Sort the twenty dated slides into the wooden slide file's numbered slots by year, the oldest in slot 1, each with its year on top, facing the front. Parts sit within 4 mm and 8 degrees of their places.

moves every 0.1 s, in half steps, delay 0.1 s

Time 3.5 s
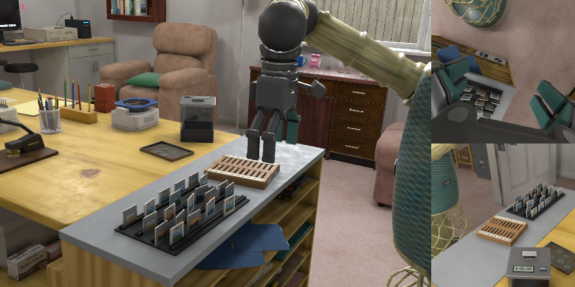C519 R528576447500600500452500412112e557520563

hold
R499500504
R497502511501502501500
R491514536504508507500
R483526564509516514500
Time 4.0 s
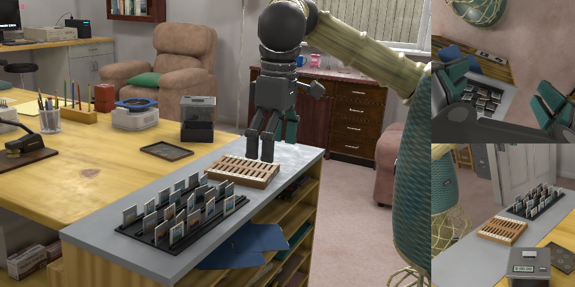C519 R528577449499600500451500413112e557520564

R474540597510522521500
R469550620512526525500
R466556631512530528500
R467558634512530531500
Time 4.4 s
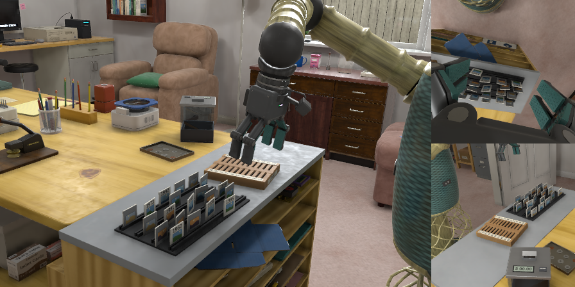C519 R522587471484598510436497423112e564516577

R467558634511528532500
R466558631509528531500e539500573
R469554617506526528500e530508562
R477548591505520524500e522508546
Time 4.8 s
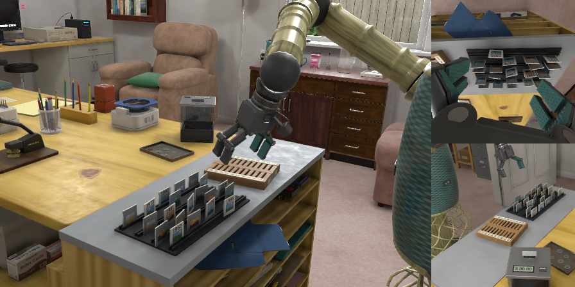C519 R515600499465591522423486438112e573514594

R486534558505512515500e512506525
R494518527503506508500e504506510
R497508509
hold
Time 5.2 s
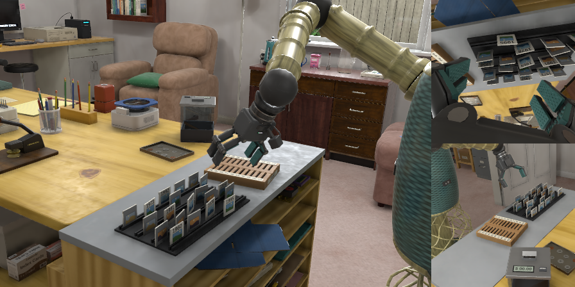C519 R512606510458587527420479444112e576516601

hold
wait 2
R497500497497504500500
R493500496493510499500
R483500495483526498500
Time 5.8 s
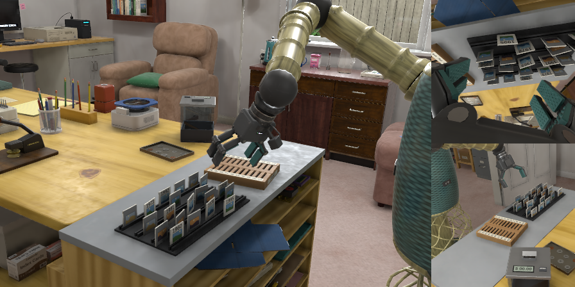C519 R512606510459587527419478446112e576517601

R472500492472546498500
R459500488460566495500
R450502486456580491500
R446500484456588488500e475550501
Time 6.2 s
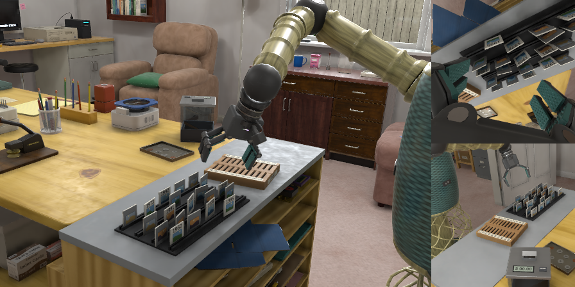C519 R506606509468593521406473478112e574522602

R446500484460592487500e473550496
R444500486466594484500
R446500484470592480500
R447500483475594477500
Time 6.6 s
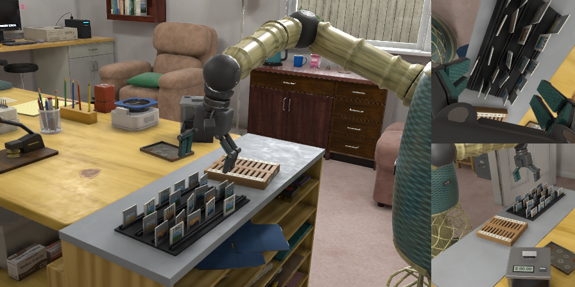C519 R494606506488599507414487550112e568532600

R447500486480596472500
R446500484485594469500
R444500486491594466500
R446500484495592462500
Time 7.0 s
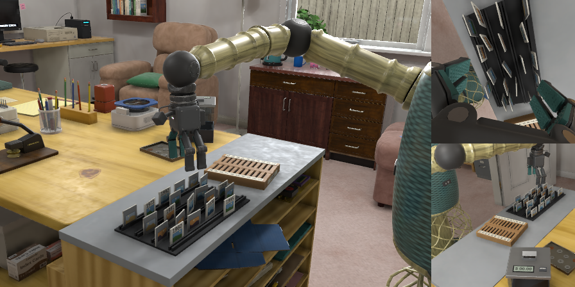C519 R483606503509599491469512594112e561537593

R446498484500592459500
R447500486506588456500
R450500486509582456500
R459500488509566464500
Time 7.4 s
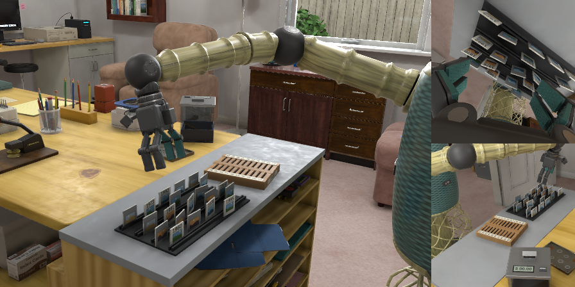C519 R471606500529593477540510591112e554543580

R472498492509546473500
R486498495505526483500
R493500496501512493500
hold
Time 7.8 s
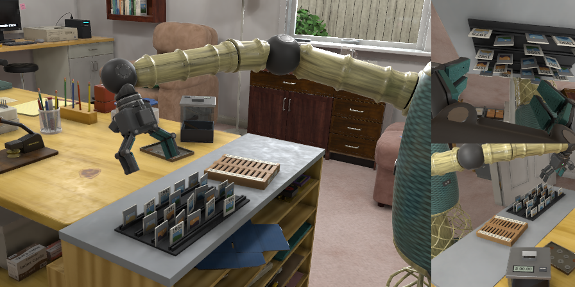C519 R464606498539587469571493570112e549547570

hold
hold
hold
R507502504499494504460
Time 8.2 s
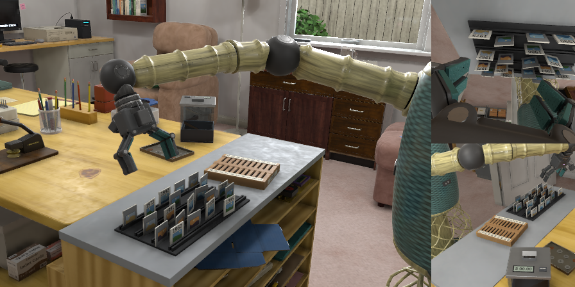C519 R464606498539586468572493569112e549547570

R516504510497484509460
R536510526493464521460
R556518542488442533460
R576524559487422540460
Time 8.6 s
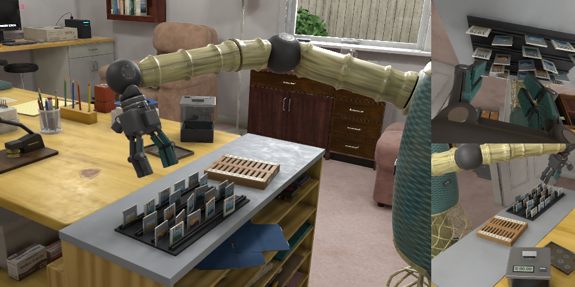C519 R468608500536589472562500578066e551546576

R589530566488406544460e558498624
R594532567491398544480
R591534567495398540500
R589534566502396535500
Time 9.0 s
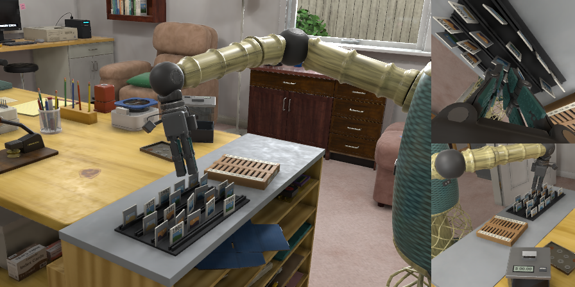C519 R486614513520596483497518598010e564544602

R589534563506398531500
R576528553509414522500
R559524542509432517500
R535516525506458508500
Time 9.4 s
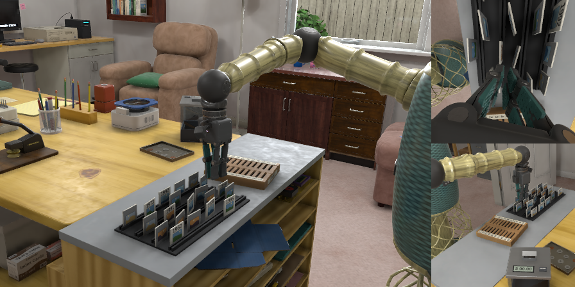C519 R505621527504600496429505571010e578545620

R514508511504482501500
hold
hold
hold
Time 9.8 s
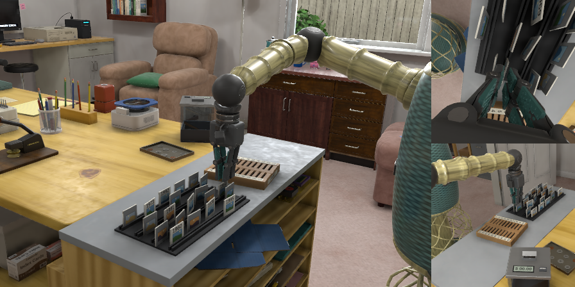C519 R509623530500600500417500555010e581545624

R499512501500500500500
R499524501
R499528501
R500524500
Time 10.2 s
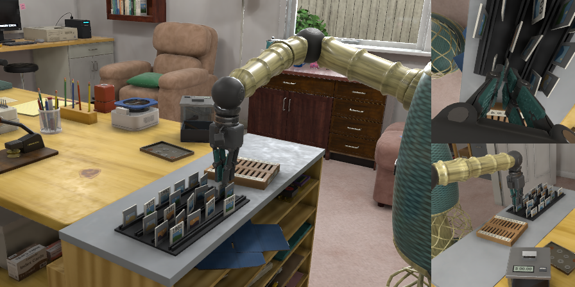C519 R509626530500600500417500555010e581546624

R501516499
hold
hold
hold
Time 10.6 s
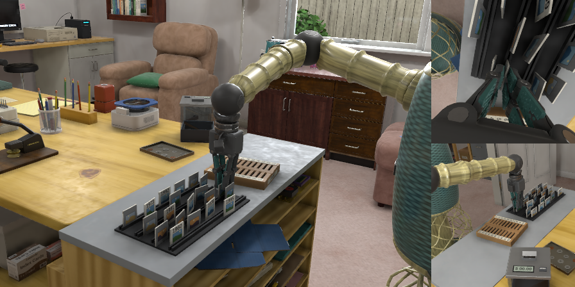C519 R509629530500600500417500555010e580547624

R500498500500500500490
hold
hold
hold
R500496500
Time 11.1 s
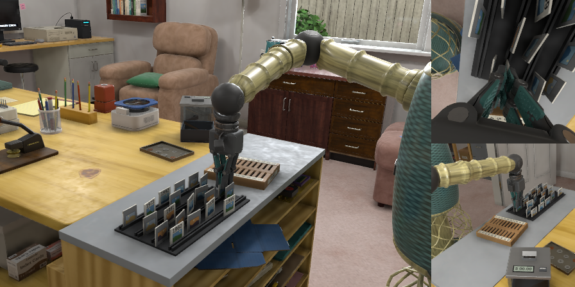C519 R509629530500600500417500555002e580547624

R500488500
R500468500e506492503
R499442499
R503428503
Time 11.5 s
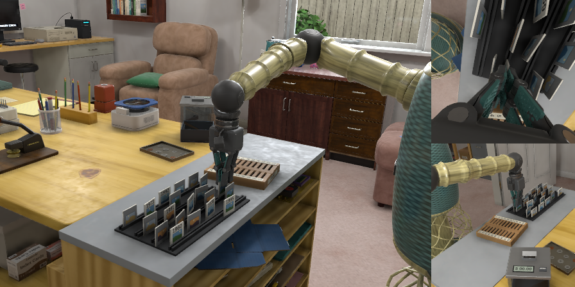C519 R509626530500600500417500555002e581546624

R509430505
R529450525500496500500
R557474554500490500500
R580492579499488499500e585506576
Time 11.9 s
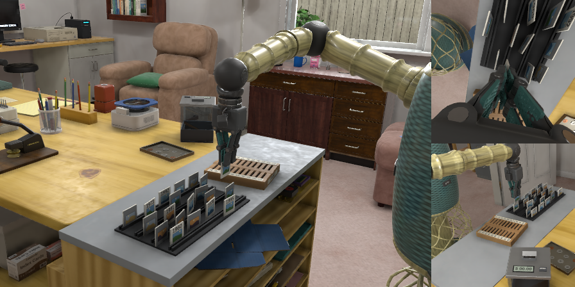C519 R512612533500600500416500554002e586539626

R591500590499486499500e598514580
R594510590501486499500e607518579
R591518584501486499500e604522568
R570522566500490497500e582522550
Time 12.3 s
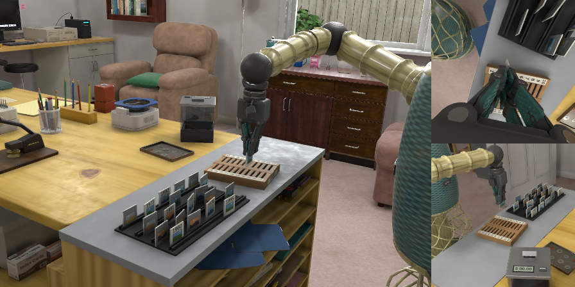C519 R531612551499600499411499546002e607541643

R541518539500494497500
R514510514
hold
hold
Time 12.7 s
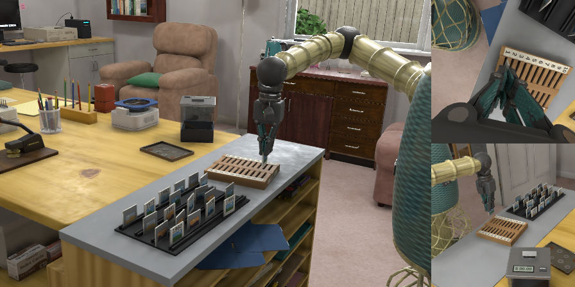C519 R541616560500600499409500541002e620545650

R501514501
R501530501
R500538500501498501500
R499540499
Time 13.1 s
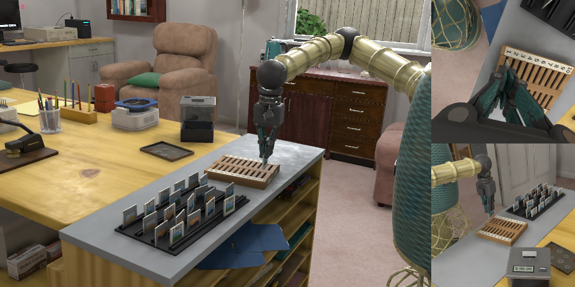C519 R541619560500600500409500541002e619546651

R499536499500500500500
R500532500
R500524500
R500516500e497516503
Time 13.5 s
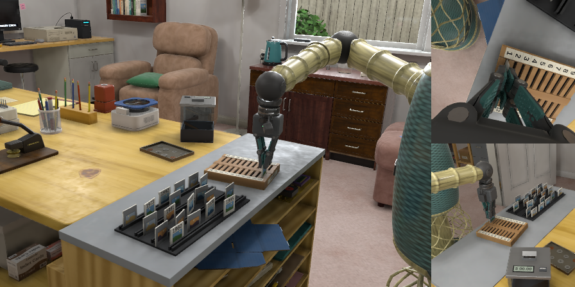C519 R541627560500600500409500540002e618549651

R500508500
hold
hold
R500500500500500500510
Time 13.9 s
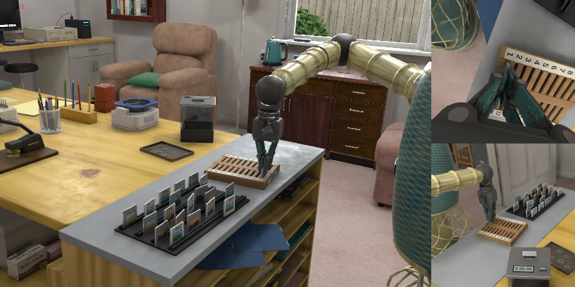C519 R541629560500600500409500540002e617551651

R500500500500500500504
hold
R500492497
R500480497
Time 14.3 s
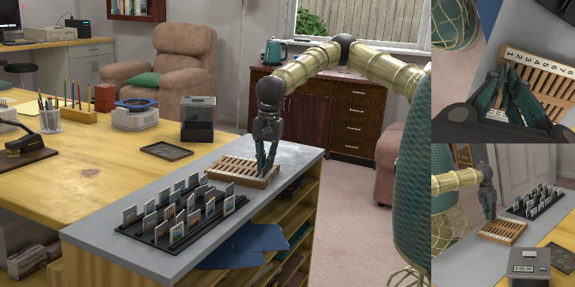C519 R541629561500600500409500540010e618551651

R498458496
R496444493
R482452472500502500500
R466472446501504499500
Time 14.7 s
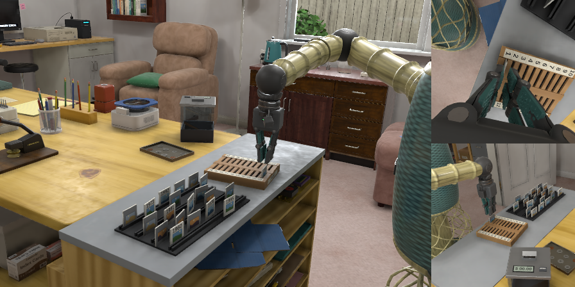C519 R540620559500600500409500541010e618547650

R447488419501504499500e411486446
R432496397500506500500e392494431
R428502387500506500500e386494417
R426502383500506500500e390488407
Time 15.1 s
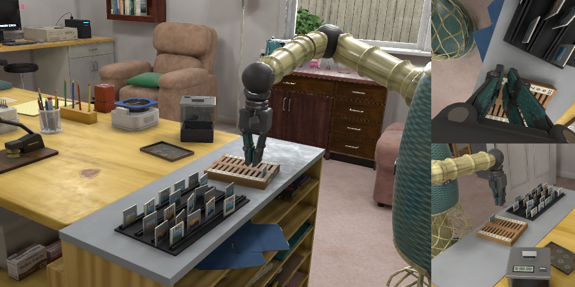C519 R528617541501600500410500544010e600543639

R426500380499508501500e397496405
R425500382500508503500e404498401
R424500383500508503500e410500395
R425500382499506501500
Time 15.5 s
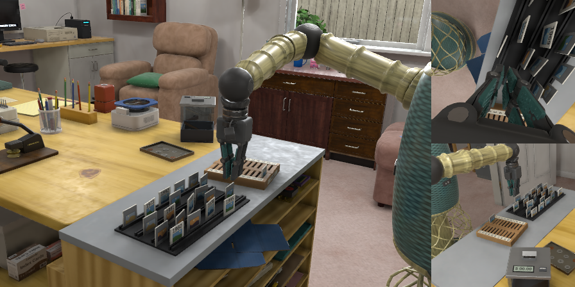C519 R512617515501600501413500549010e577542619

R426502383499506501500
R425502384500508503500
R426506386500508503500
R429510389500506503500
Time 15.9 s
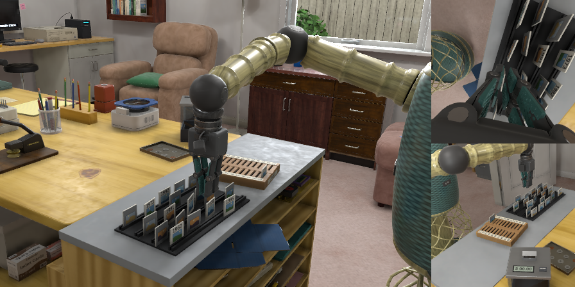C519 R495617490501600501416500554010e560542594

R437522404499504501500
R450530425499504501500
R471526455
R485516481499502504500
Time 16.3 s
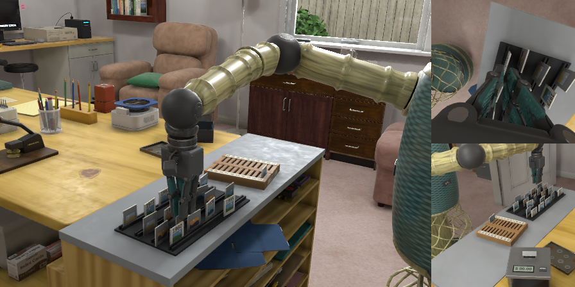C519 R483622471502600501417501556010e550546571

R496508496
hold
hold
hold
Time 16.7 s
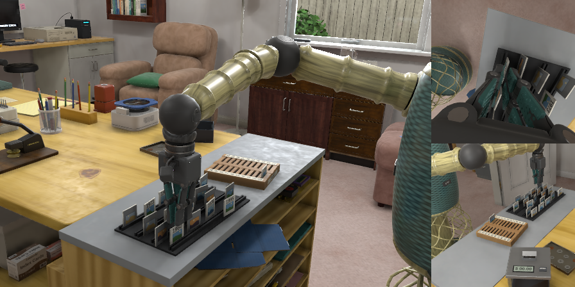C519 R482624470500600500418500557010e548548568

R499508501
R497520500
R496526499e494524500
R499522499e496522502
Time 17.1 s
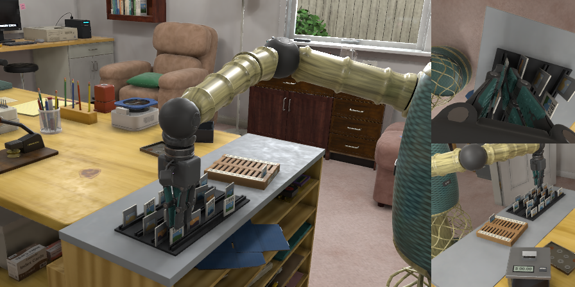C519 R482627470500600500418500557010e548549568

R500514500e499510501
R500504500500498500500
R500500500
hold
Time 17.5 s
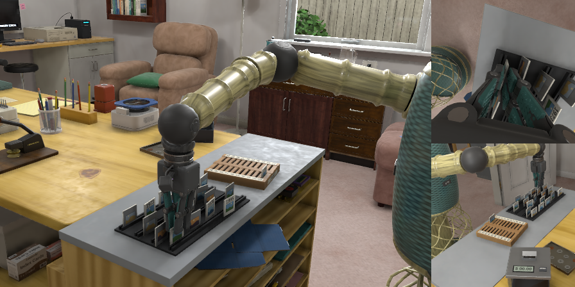C519 R481629470500600500417500556010e548552568

R500500500500502500490
R500498500
R500498500500500500500
hold
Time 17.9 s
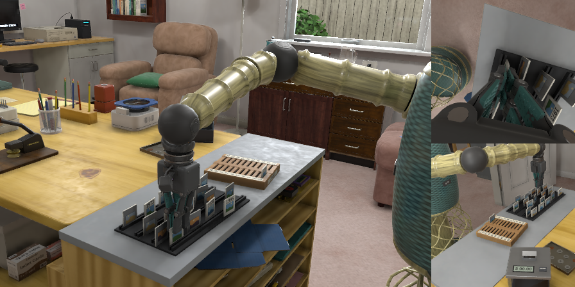C519 R481629470500600500418500557002e548552568

hold
R500492500
R500478500
R500452500
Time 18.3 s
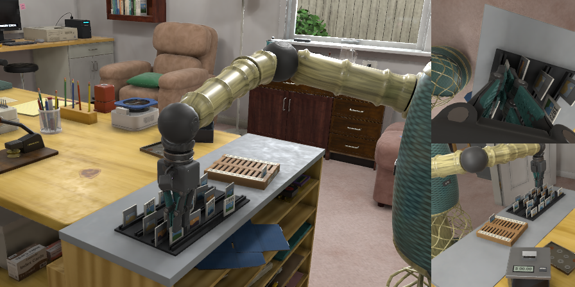C519 R481628470500600500417500557002e548551568

R503434500
R504432504
R506442511
R519464532500498497500
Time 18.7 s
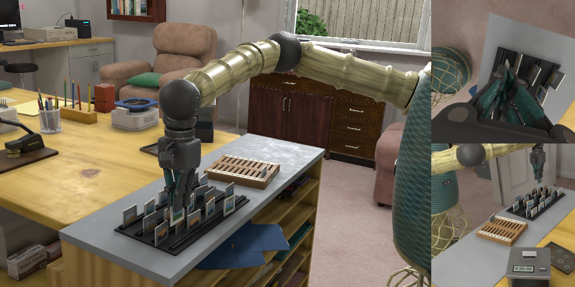C519 R482615471500600500417500557002e549545569

R535486559500496497500
R550496589499494499500
R562498609499494499500
R568500617500494497500
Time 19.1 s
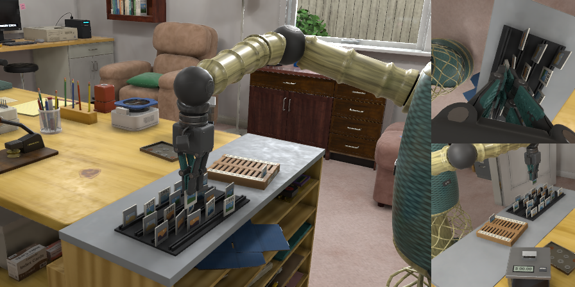C519 R490611485500600499416500554002e555541582

R571502620500494497500
R571500620500494497500e571502614
R571500623500494497500e578506613
R570500621501494496500e583506607
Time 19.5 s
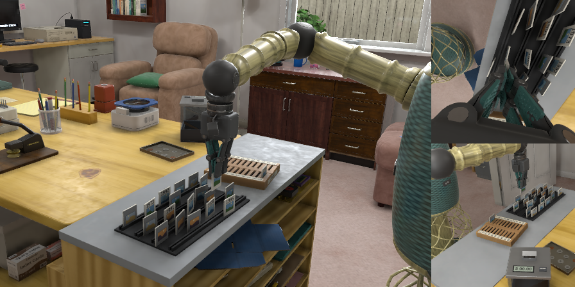C519 R506611511500600499413501550002e569540608

R569500619501492496500e587508600
R570502621500492497500
R568502620500494497500
R568502620500494497500
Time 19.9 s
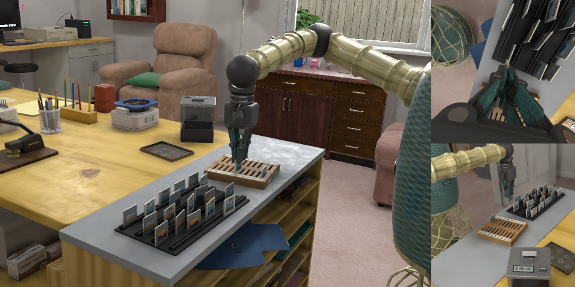C519 R521611537501600498411502545002e589542630

R566504613500494497500e607518577
R556514595501494499500e591524561
R540522571501496499500e566524544
R524520542
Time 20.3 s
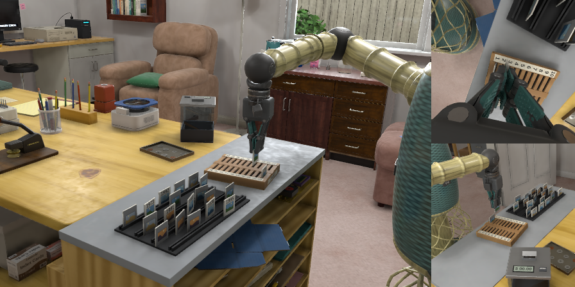C519 R535614559502600498409502541002e612545647

R510514518
R503508506
hold
hold
